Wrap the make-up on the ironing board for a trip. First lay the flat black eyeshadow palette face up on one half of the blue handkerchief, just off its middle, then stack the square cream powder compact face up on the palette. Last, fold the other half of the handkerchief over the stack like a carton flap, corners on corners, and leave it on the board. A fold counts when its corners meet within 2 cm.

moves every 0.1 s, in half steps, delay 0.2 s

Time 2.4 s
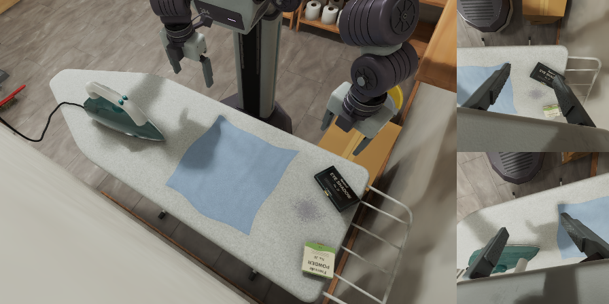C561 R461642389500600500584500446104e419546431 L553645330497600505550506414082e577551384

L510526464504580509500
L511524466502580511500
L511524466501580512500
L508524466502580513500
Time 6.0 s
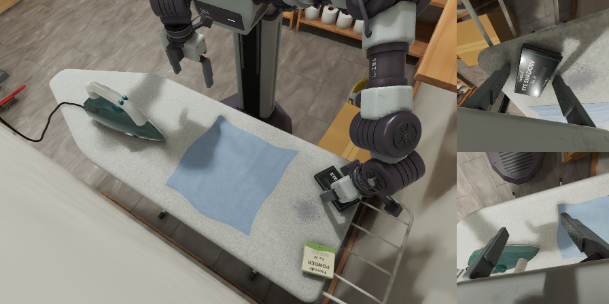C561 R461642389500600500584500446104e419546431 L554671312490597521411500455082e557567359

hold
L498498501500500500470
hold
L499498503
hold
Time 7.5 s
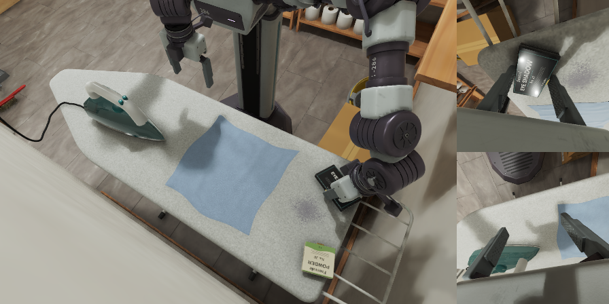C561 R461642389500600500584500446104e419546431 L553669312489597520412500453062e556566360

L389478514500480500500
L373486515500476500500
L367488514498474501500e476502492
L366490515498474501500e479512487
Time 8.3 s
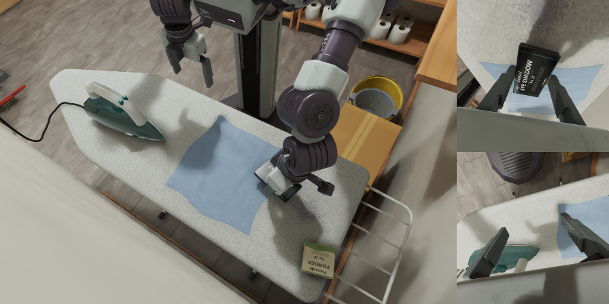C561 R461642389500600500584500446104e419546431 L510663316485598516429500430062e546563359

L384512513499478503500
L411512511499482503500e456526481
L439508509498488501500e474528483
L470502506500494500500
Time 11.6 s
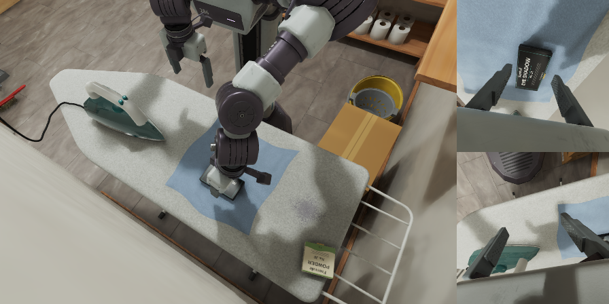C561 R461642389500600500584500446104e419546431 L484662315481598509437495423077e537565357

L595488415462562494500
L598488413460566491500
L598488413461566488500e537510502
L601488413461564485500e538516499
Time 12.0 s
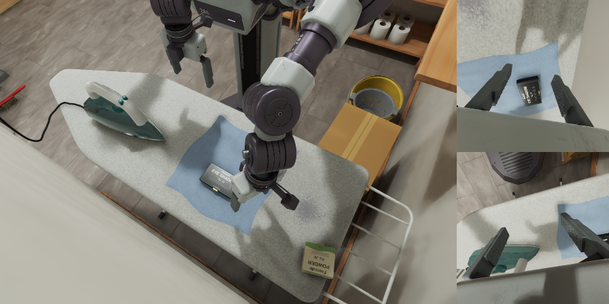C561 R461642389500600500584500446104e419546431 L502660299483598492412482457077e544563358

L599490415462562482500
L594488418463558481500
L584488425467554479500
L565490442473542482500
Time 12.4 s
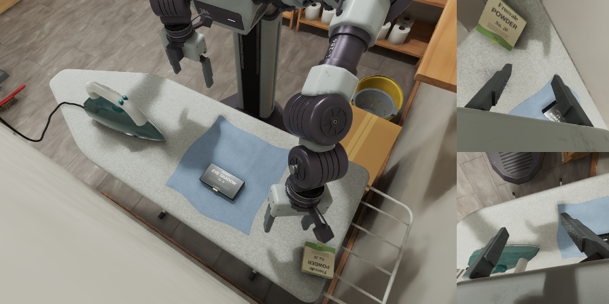C561 R461642389500600500584500446104e419546431 L522658281486595474401486504077e552566359

L542492462481528486500
L519494482491514494500
L507496496496504498500
hold
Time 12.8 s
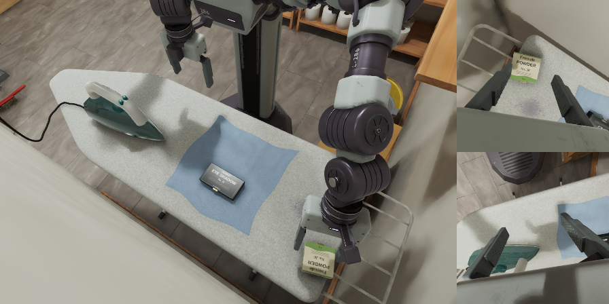C561 R461642389500600500584500446104e419546431 L534656270487592462405499531077e553567358

hold
hold
L501510502500496500511
L504524499500492500500
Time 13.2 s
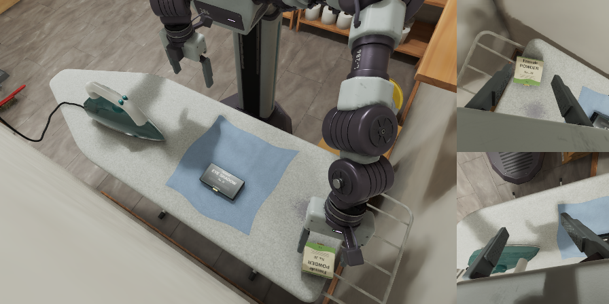C561 R461642389500600500584500446104e419546431 L534656270487591462405500531077e554567358

L508544497500488500500
L508554497500488500500
L507552500500492500500
L503540501
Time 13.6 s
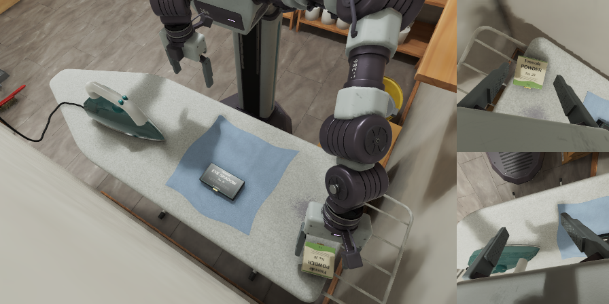C561 R461642389500600500584500446104e419546431 L536666269490592461403500524088e553572356

L499522503498498501500
L499510503
hold
L501500504
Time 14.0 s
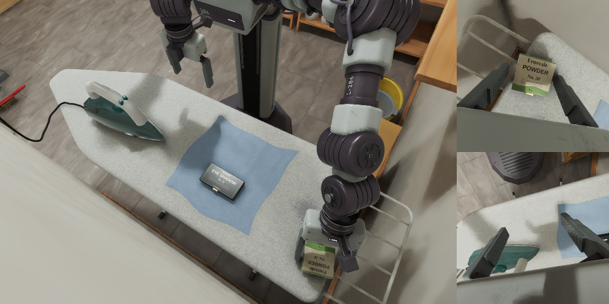C561 R461642389500600500584500446104e419546431 L536671268490591461403499523088e553576354

hold
hold
hold
L499496503499500498470
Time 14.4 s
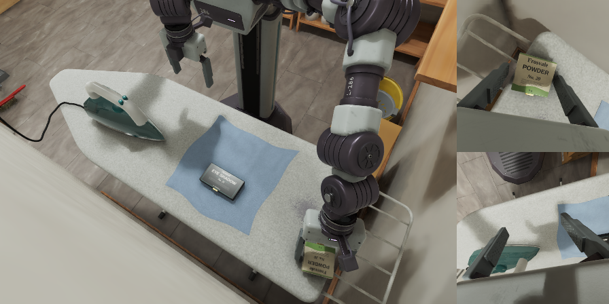C561 R461642389500600500584500446104e419546431 L536671268490591461403499523088e553576354

hold
L499496503500500500500
hold
hold
hold
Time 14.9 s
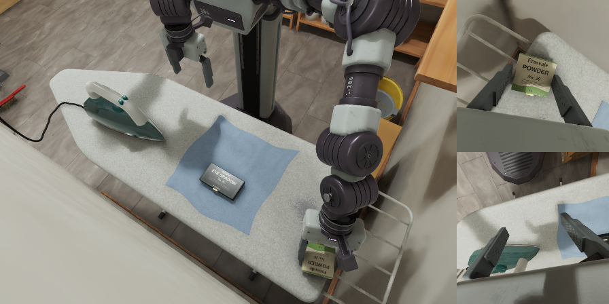C561 R461642389500600500584500446104e419546431 L536671268490591461403500523068e553576354

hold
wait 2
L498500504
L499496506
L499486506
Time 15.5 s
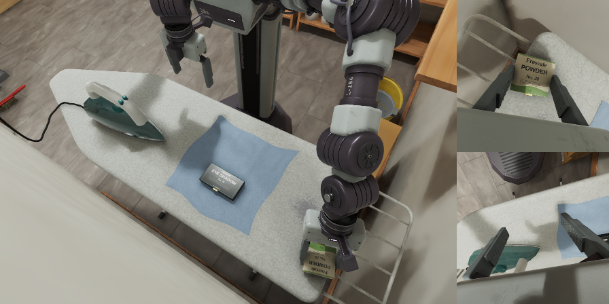C561 R461642389500600500584500446104e419546431 L536671268491591461403500523067e553576354

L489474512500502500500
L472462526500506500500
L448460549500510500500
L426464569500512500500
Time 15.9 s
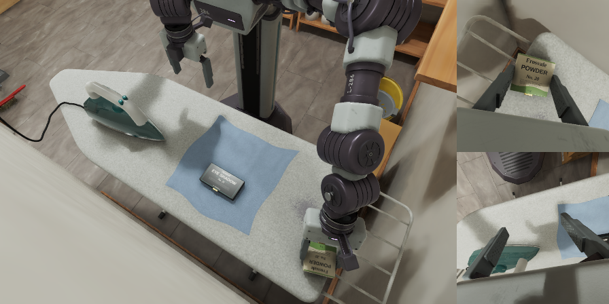C561 R461642389500600500584500446104e419546431 L535668270490592461403500524067e553572356

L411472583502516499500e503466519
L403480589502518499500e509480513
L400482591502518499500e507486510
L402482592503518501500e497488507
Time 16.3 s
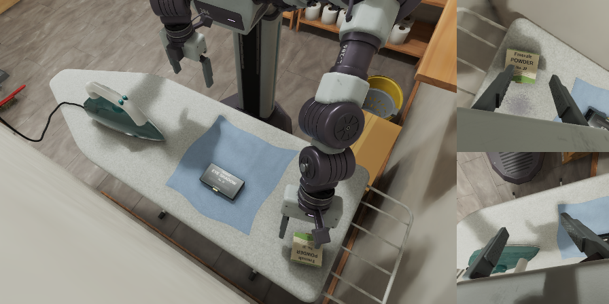C561 R461642390500600500584500446104e419546431 L520662283487591462405500533068e555564361

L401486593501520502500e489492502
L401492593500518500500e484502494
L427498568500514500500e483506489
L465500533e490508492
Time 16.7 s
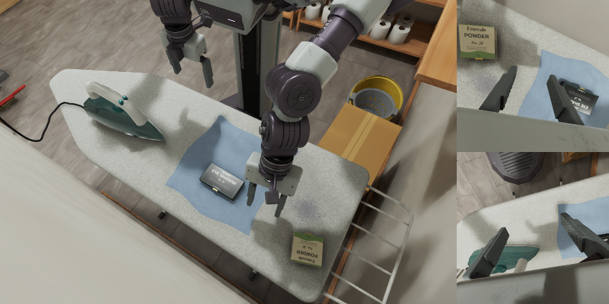C561 R461642389500600500584500446104e419546431 L498659303482591464411500546058e554562362

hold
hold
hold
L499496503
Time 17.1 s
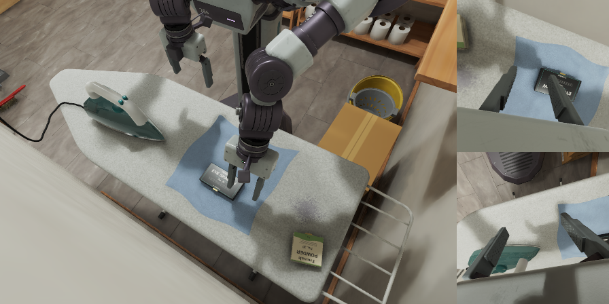C561 R461642389500600500584500446104e419546431 L494659307481592465412500548058e553562361

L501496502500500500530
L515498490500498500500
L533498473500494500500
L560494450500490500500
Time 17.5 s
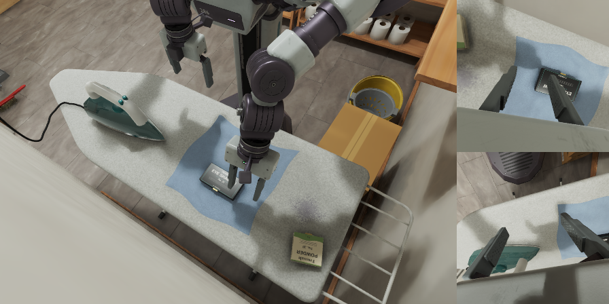C561 R461642389500600500584500446104e419546431 L495659306481592465412500548067e554562361

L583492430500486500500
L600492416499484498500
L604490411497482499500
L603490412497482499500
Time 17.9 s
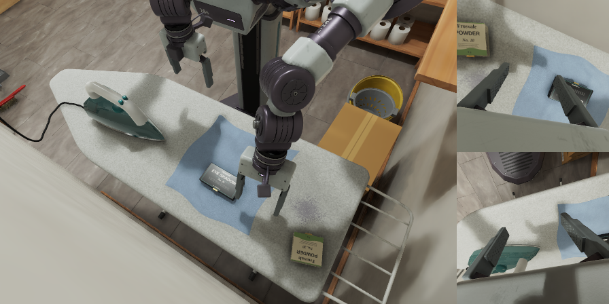C561 R461642389500600500584500446104e419546431 L509658293484592464408500540088e559565361

L595490420497484499500
L576492437499488498500
L550494457499492498500
L524494479
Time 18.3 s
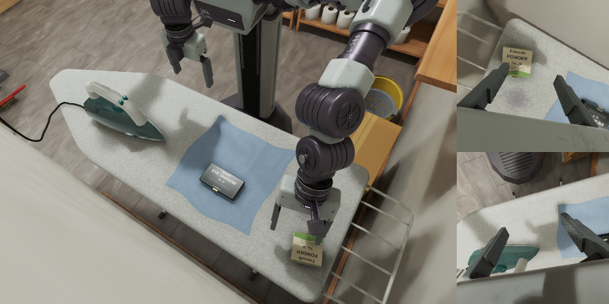C561 R461642389500600500584500446104e419546431 L526657278487591462405500531088e560570360

L508496494497498499500
hold
hold
hold
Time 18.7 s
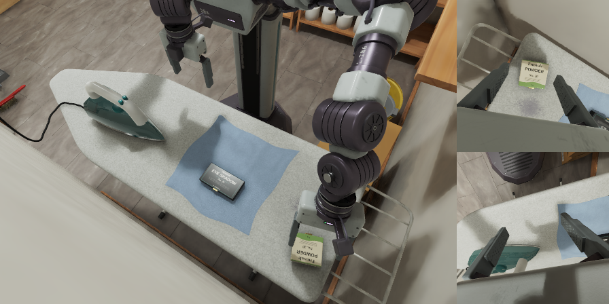C561 R461642389500600500584500446104e419546431 L531657273489591461404500529088e560571359

L498510504500496500500
L497524507500492500500
L496542508500488500500
L496552508500488500500
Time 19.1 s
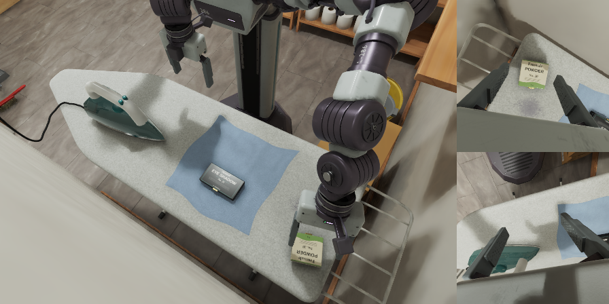C561 R461642389500600500584500446104e419546431 L531659274490591461403500526088e559571358

L496552508
L498542504500496500500
L499524503
L499510503
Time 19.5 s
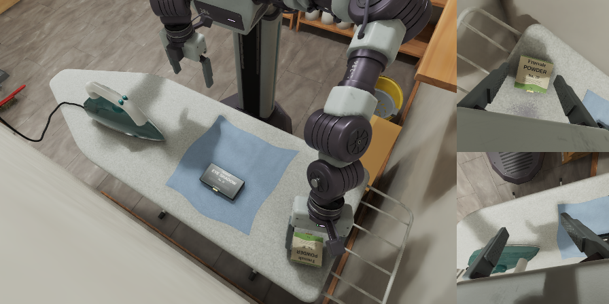C561 R461642389500600500584500446104e419546431 L531670274492592460402500521088e558576356

hold
hold
L499498503
hold
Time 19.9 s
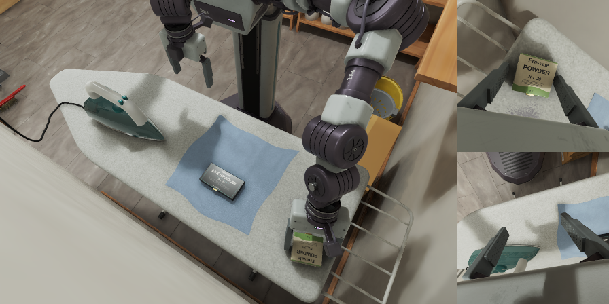C561 R461642389500600500584500446104e419546431 L530671274492591460402500520088e558577356

hold
L499498503500500500468
hold
hold
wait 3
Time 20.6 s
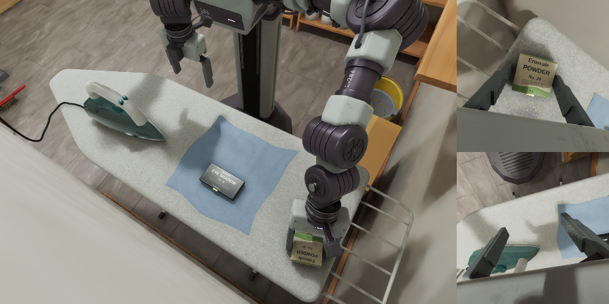C561 R461642389500600500584500446104e419546431 L530671274492592461402500520068e558577355

hold
hold
hold
L499498503
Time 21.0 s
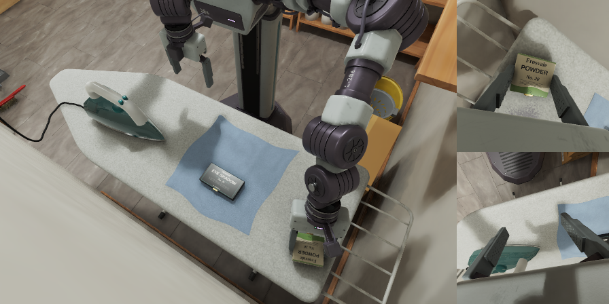C561 R461642389500600500584500446104e419546431 L530671274492592461402500520067e558577355

L498494504
L497482507
L485468517500504500500e504490507
L465458533500508500500
L438458555500514500500
L417466577500518500500
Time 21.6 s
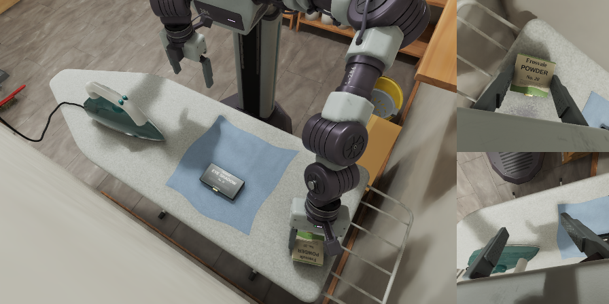C561 R461642389500600500584500446104e419546431 L529668276491591461402500522067e560575357

L401472590502522499500
L396476593502522499500
L395480594502522499500
L395488594501522502500
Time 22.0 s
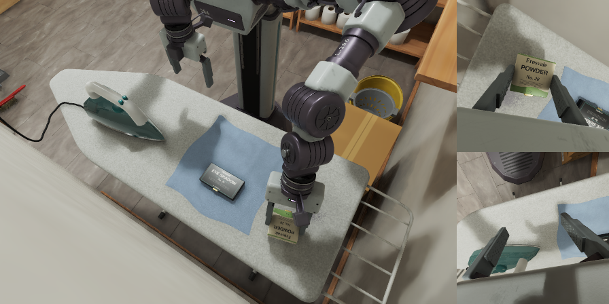C561 R461642389500600500584500446104e419546431 L509661293486591462407501536067e558567361

L397496595501524502500
L402508592501522502500e461500488
L417512577500518500500e465514480
L438512555500514500500
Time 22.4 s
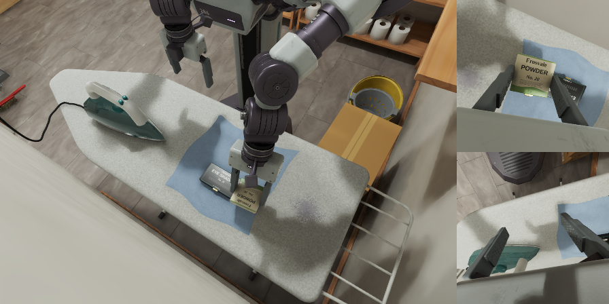C561 R461642389500600500584500446104e419546431 L492660309481591464412501548067e550562361

L463506532
L484502516499504503500
L496498508
hold
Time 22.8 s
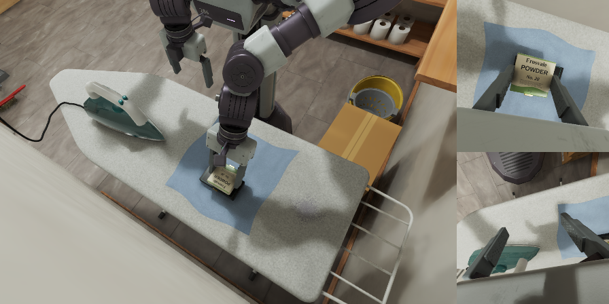C561 R461642389500600500584500446104e419546431 L480662319478591466416500555067e546563359

hold
L499504503
L499512503
L499522503
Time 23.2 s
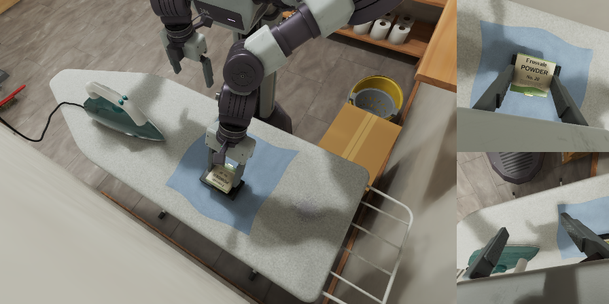C561 R461642389500600500584500446104e419546431 L481663319477591466417500555067e547564359

L499524503
L499518503
L499510503
hold
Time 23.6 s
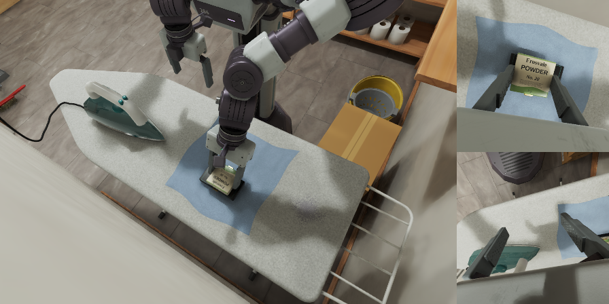C561 R461642389500600500584500446104e419546431 L480667319477591466417500555067e546566357

hold
hold
R502502499500510500460 L501502502502500499515
R505506497497524499460 L501500502
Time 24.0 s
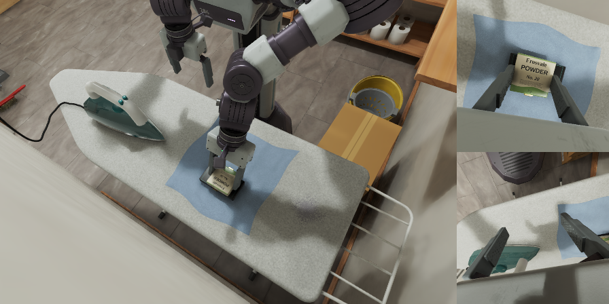C561 R461642389500600500584500446104e419546431 L480667319477591466417500555067e545566357

R510510493494542499460 L499498503
R515514490493558497460 L499490503
R518518488492570496460 L501478504
R517520486492576496460 L502464503500496500500
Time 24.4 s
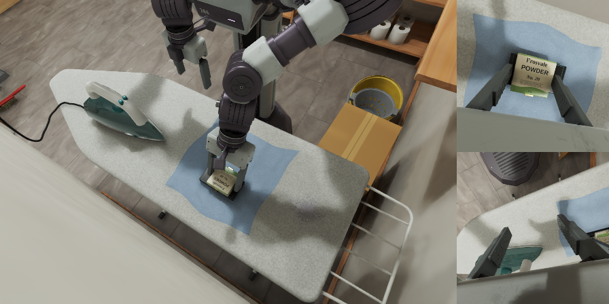C561 R462644388500600498572499430082e419548429 L480667319478592466417500555082e545566357

R517520486494578494466 L506452508503486505500
R519518485493578493500 L509450513508474509500
R519520485492578491500 L518460519515456512500
R520520487492576491500 L524476522522442514500
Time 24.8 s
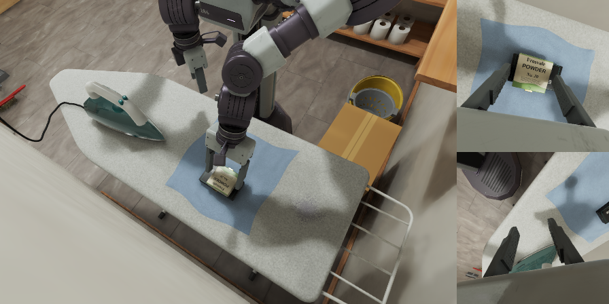C561 R467648384501600493521492402041e419553424 L482659320478592467412496548082e548562360

R517520486493578490500 L528486524523432516500
R519520485493576490500 L528490524523428516500e518506502
R519520485494576487500 L528492527522428514500e518506502
R519518485494578487500 L529492529523426513500e516506502
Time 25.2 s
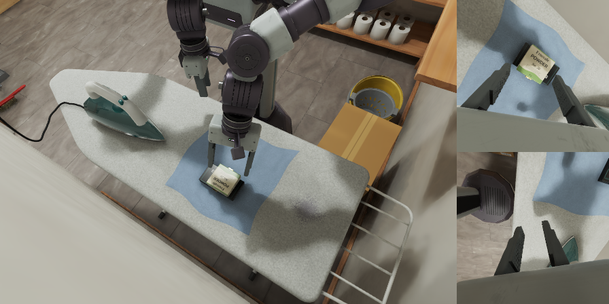C561 R470652381502599487468488406034e420559420 L487656324481594472402482504082e552560362

R517518486494578484500 L529490529523426513500
R517518486494576484500e509524482 L528490527521426513500
R519520485493576483500 L529492526519424511500
R519518485494572484500 L529492526518424509500
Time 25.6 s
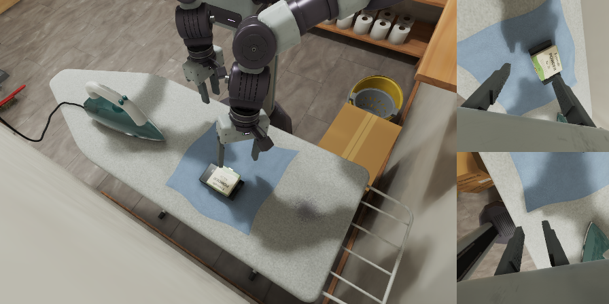C561 R474657377504598482424491436034e421564416 L493654329485596478415476453082e557561363

R515516490496562486500 L529490526519424507500
R512510492497548488500 L528490527519426507500
R505506497497528492500 L529490529516424506500
R502502499498514497500 L529492529516424506500
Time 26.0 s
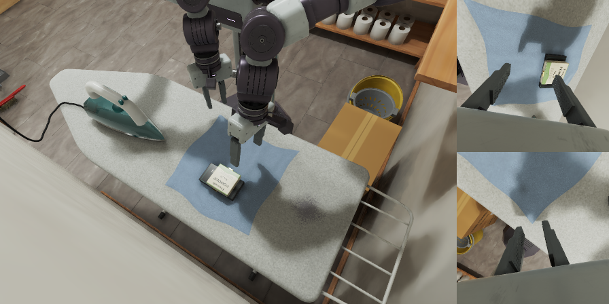C561 R477660374504597478404497471034e423569413 L498653333489598483447480418082e560560365

L529490529515424504500e517508503
L529492526514424503500
L529490526514424503500
L528490527514424500500
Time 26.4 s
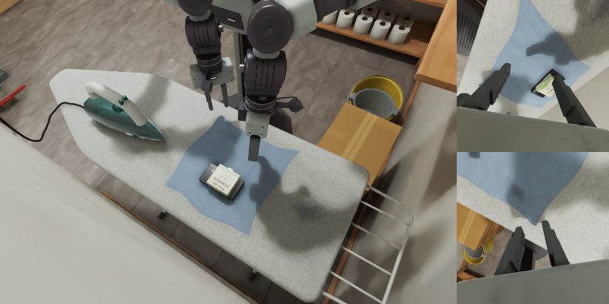C561 R478660374504597476402499481034e423570412 L505651338493599489504489401082e564561366

L529490529513424498500
L528490527512424497500
L528490527511426498500e509490513
L526492524508432497500
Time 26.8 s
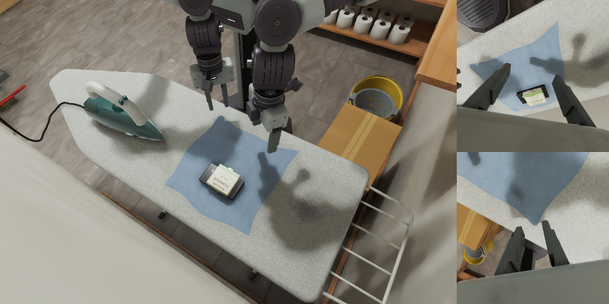C561 R478660374504597476402499481034e423569412 L510650343497600495548497412082e567561368

L519492518506448498500
L512494514505464497500
L506496508503480498500
hold
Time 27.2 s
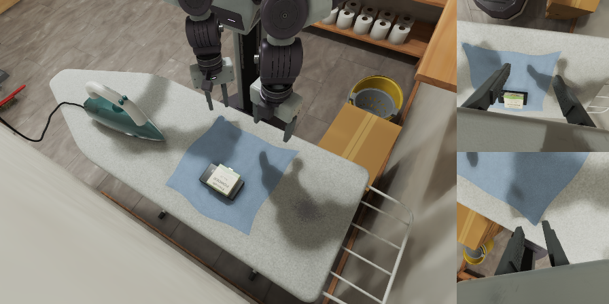C561 R478660374504597476402499481034e423570413 L515648347499600500581501441082e569560370

hold
L501498504
hold
hold
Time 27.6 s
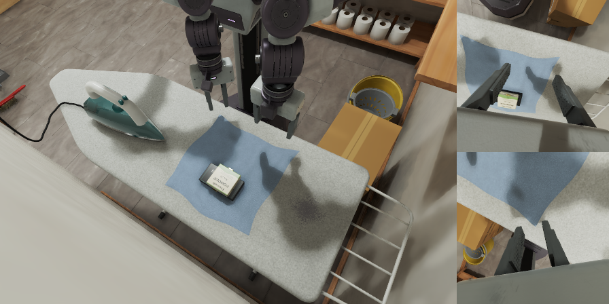C561 R478660374504597476402499481034e423570413 L515648347500600500583500444082e569559370

hold
R499498506
hold
R499496506
hold
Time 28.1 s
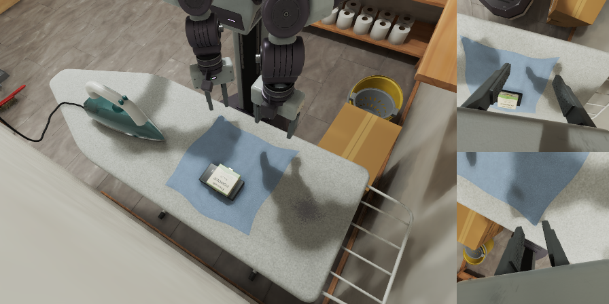C561 R478660374504597476402499481034e423569413 L515648347500600500583500444082e569559370

hold
hold
R499508503
R499518503
R498532501
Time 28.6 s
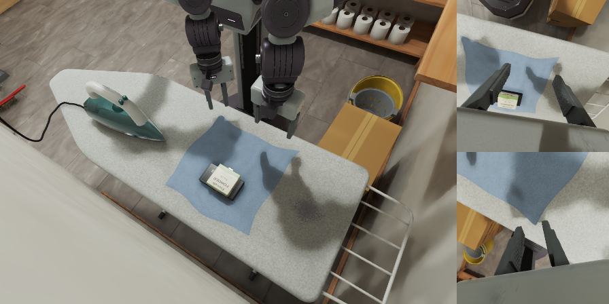C561 R478661374504597476402499481034e423570413 L515648347500600500583500444082e569559370

R498542501
R498546501
R499544503
R499534503
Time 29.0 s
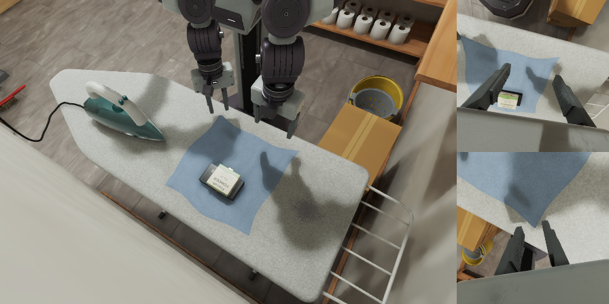C561 R478667374504597476402499481034e423575410 L515648347500600500583500444082e569559370

R499524503
R499514503 L499498503
R499508503
hold
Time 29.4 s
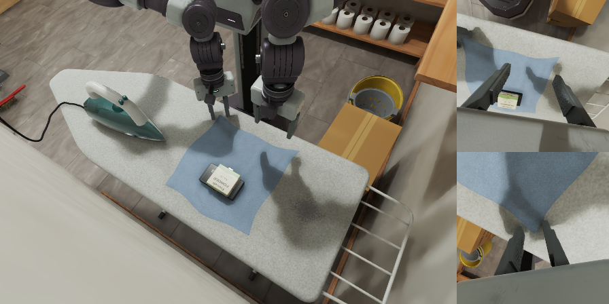C561 R477674374504597476402499481034e423579408 L515648347500600500583500444082e569559370

hold
R501506494500500500466
R501510487
R502512482500500500500
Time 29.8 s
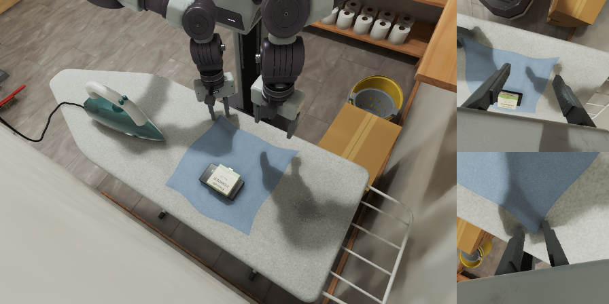C561 R478674374505597476402500480031e423579408 L515648347500600500583500444082e569560370

R501512483
R501508487
hold
R502502499
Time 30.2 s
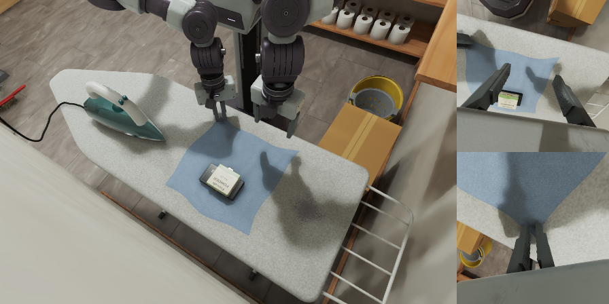C561 R478675371505597477402500480003e424581408 L515648347500600500583500444082e569560370

hold
hold
R499488498497492502500
R497472495496484505500
